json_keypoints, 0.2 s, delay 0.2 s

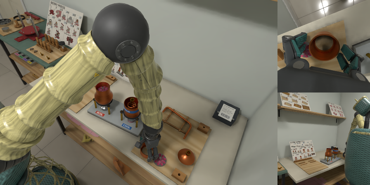R 450 -580 42, 0 0 -100, 69 73 0, 100. Base. Camera 30 -694 913, 63 28 -72, 46 -89 5
{"arm": {"points": [449.9, -580.6, 161.7, 408.2, -624.2, 41.8, 491.0, -536.6, 41.7]}, "base": [0.0, 0.0, 0.000]}

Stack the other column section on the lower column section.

{"arm": {"points": [448.9, -580.2, 161.2, 418.7, -611.8, 41.2, 478.7, -548.2, 41.2]}, "base": [0.0, 0.1, 0.000]}
